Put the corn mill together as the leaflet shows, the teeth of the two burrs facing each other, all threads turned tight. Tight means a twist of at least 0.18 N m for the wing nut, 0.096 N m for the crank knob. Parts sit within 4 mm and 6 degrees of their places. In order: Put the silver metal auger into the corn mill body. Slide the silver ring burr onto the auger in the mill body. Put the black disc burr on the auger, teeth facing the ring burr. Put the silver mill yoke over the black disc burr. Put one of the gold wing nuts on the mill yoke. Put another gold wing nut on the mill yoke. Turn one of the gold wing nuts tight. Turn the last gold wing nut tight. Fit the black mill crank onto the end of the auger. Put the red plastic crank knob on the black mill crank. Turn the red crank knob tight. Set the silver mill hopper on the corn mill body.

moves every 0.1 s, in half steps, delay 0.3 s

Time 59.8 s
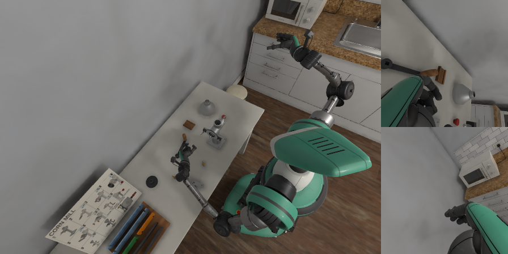C559 R590658463421526555557502582096t515488623i521606624m504606625r487607622l472604602e676705416 L477767376562500578564442449028t516483606i516424607m506457574r490460566l478461560e519780267

hold
L480506490494498505500
L460512480486494509500
L442516467478492513500
L435520460473492517500
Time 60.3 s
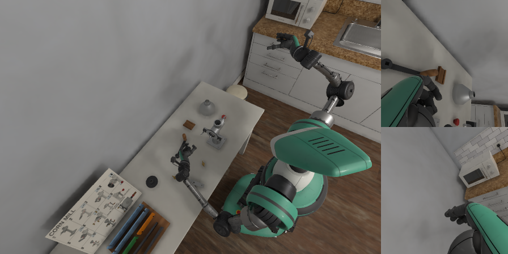C559 R591658463421526555557502582096t515488623i521606624m504606625r487607622l472604602e676705416 L477766376562500578564442449028t516483606i516424607m506457574r490460566l478461560e519780267

L430522453469492519500
L427524451469492519500
L424522448469492519500
L424522448469492519500
L424522448469492519500
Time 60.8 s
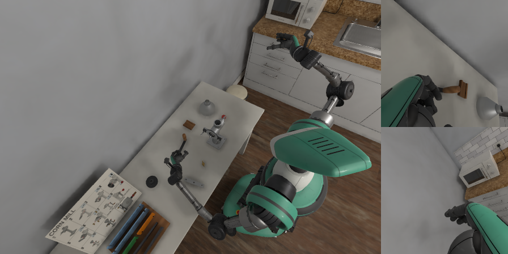C559 R591658463421526555557502582096t515488623i521606624m504606625r487607622l472604602e676705416 L462772367556525579575443466028t516483606i516424607m506457574r490460566l478461560e512774263

L424524448469492519500
L425524450469492519500
L424524451469492519500
L426524452469492519500
L430524453469492519500
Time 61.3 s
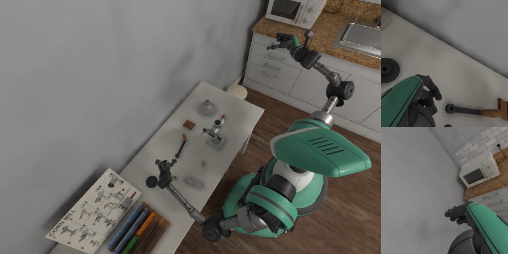C559 R591658463421526555557502582096t515488623i521606624m504606625r487607622l472604602e676705416 L441779354544554572585450485028t516483606i516424607m506457574r490460566l478461560e504765261

L435524457469492519500
L438524459469492519500
L442524464469492519500
L447526468469492519500
L451528472469492519500
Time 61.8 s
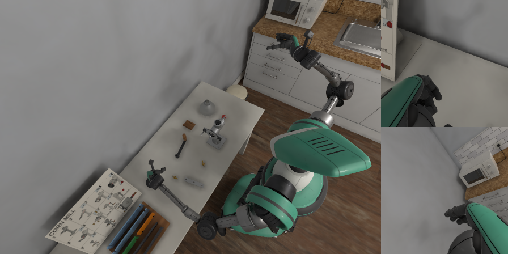C559 R591658463421526555557502582096t515488623i521606624m504606625r487607622l472604602e676705416 L424786343531575558592461501028t516483606i516424607m506457574r490460566l478461560e498758264

L458528476469492519500
L466528482467492521500
L474528488467492521500
L483530493469492519500
L491528498471492519500
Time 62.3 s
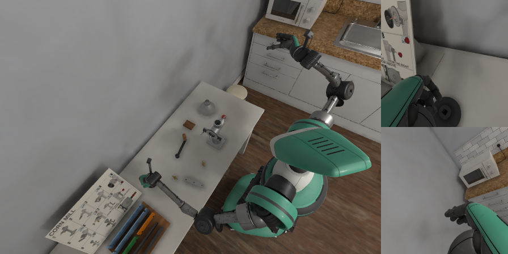C559 R591658463421526555557502582096t515488623i521606624m504606625r487607622l472604602e676705416 L409794334512593535597481516028t516483606i516424607m506457574r490460566l478461560e495754269

L496518499480496513500
hold
hold
hold
L503516500
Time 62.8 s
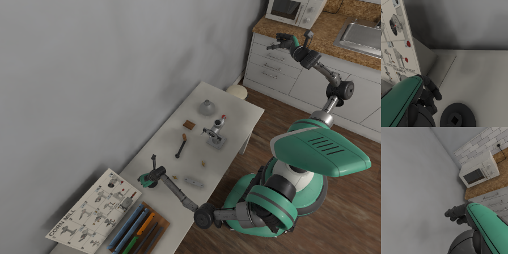C559 R591658463421526555557502582096t515488623i521606624m504606625r487607622l472604602e676705416 L405800331497599513597500523028t516483606i516424607m506457574r490460566l478461560e495754274

L504534498
L502552497
L501556498
L500552500
L500540503
L500522503502498501500
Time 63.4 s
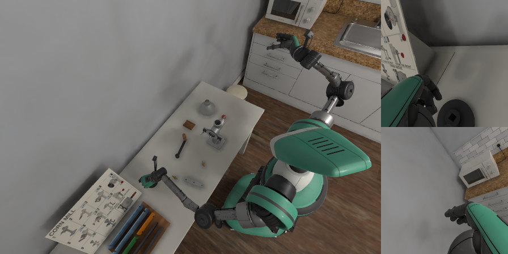C559 R591658463421526555557502582096t515488623i521606624m504606625r487607622l472604602e676705416 L406806331497599513597500523028t516483606i516424607m506457574r490460566l478461560e496756275

hold
hold
hold
hold
L498502499
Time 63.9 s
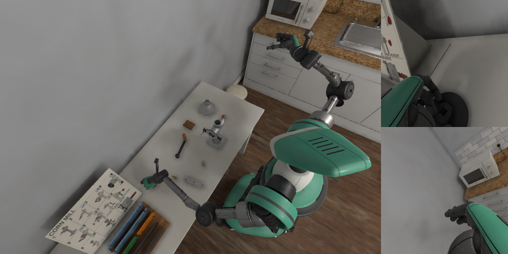C559 R591658463421526555557502582096t515488623i521606624m504606625r487607622l472604602e676705416 L406815331497599514597500524028t516483606i516424607m506457574r490460566l478461560e498758277

L498506499
L500510500500502500500
L500510500
L500512500
L500500500
hold
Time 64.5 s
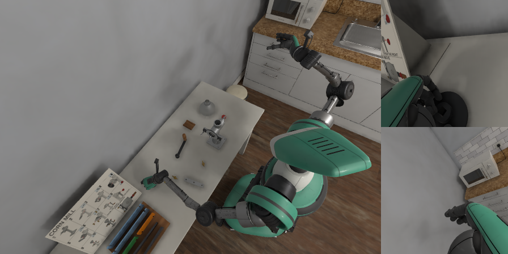C559 R591658463421526555557502582096t515488623i521606624m504606625r487607622l472604602e676705416 L406816331497599514597500523027t516482606i516424607m506457574r490460566l478461560e498758277

hold
L498500499
hold
hold
Lt500497500i500503500
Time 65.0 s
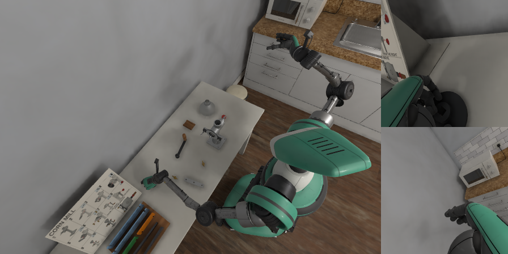C559 R591658463421526555557502582096t515488623i521606624m504606625r487607622l472604602e676705416 L406816331497599514597500523027t516483606i516424607m506457574r490460566l478461560e498758277

Lt501495500i501505500
hold
Li501504501
Lt500498500i500504501
Li500505500
Lt500498500i500505500
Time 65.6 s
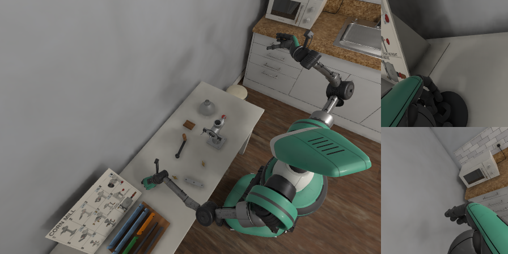C559 R591658463421526555557502582096t515488623i521606624m504606625r487607622l472604602e676705416 L406816331497599514597500523022t517479606i517428607m506457574r490460566l478461560e498759277

Lt500497500i500501500
L500500500t500501500i500501500
L500502500t500493498i501508497m500500498r500500498l501500498
Lt501486495i503515493m500500497r500500497
L500504500t502481493i504518490m500500497l501500497
Lm500500497r500500497
Lt502480493i503519490m500500497r500500497l501500497
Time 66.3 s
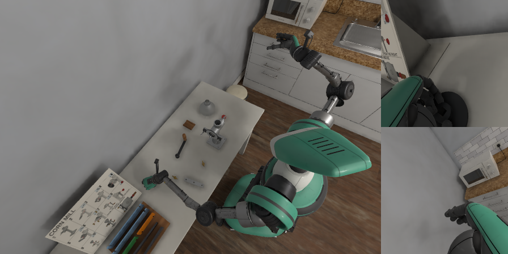C559 R591658463421526555557502582096t515488623i521606624m504606625r487607622l472604602e676705416 L406816331497599514597500523016t517476606i517433608m506457573r490459565l479461559e498758277

Lm500500497r500500497
Lt502481492i501520489m500500497r500500497l500500498
Lm500500497r500500497l500500498
hold
Lm500500497r500499497l500499498
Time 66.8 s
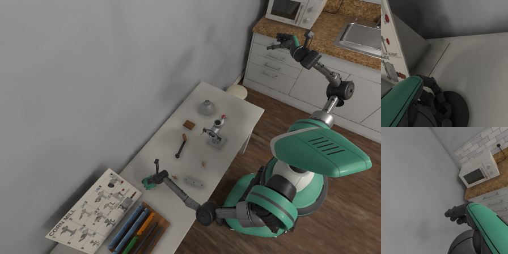C559 R591658463421526555557502582096t515488623i521606624m504606625r487607622l472604602e676705416 L406816331497599514597500523015t517475606i520433608m506456569r490460561l479461555e498758277

hold
hold
Lt503481492m500499498r499499499l500499499
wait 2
L501480498r500499499l500499499
L501456498501500498500
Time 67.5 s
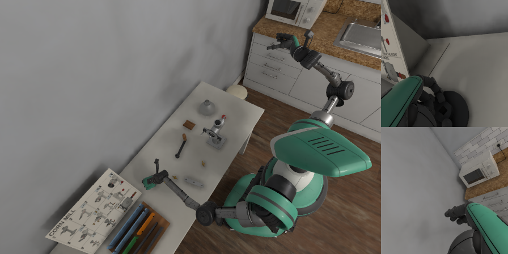C559 R591658463421526555557502582096t515488623i521606624m504606625r487607622l472604602e676705416 L406816331497599514597500523015t517475606i520433608m506456563r490459557l479459552e498758277

L503426500508500496500
L512414501517500490500
L537418507525500486500
L563432516529498481500
L584450525529498477500
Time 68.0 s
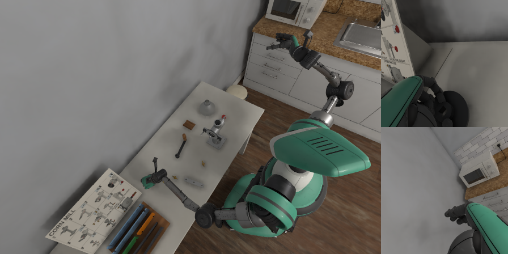C559 R590658463421526555557502582096t515488623i521606624m504606625r487607622l472604602e676705416 L406807331499599517597497523016t518475607i520433608m506455563r490458556l478458551e497757275

L589458531528496476500
L592466533526496475500e515514466
L594470535526496475500e516514472
L594472535525496473500e518518479
L596474539525496473500e520522487
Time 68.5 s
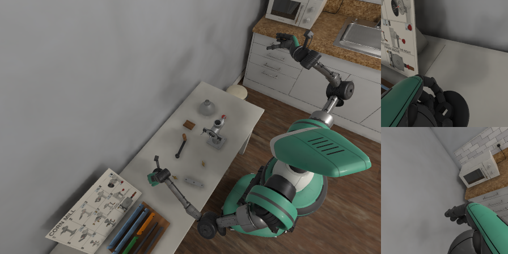C559 R591658463421526555557502582096t515488623i521606624m504606625r487607622l472604602e676705416 L424792337514591539594476523016t518475607i520433608m506455563r490458556l478458551e499759264

L595476540525496473500e519524491
L593476542526494472500e522526494
L592476543526494472500
L591478545526494472500t504481491r500499500
L590480547524494471500
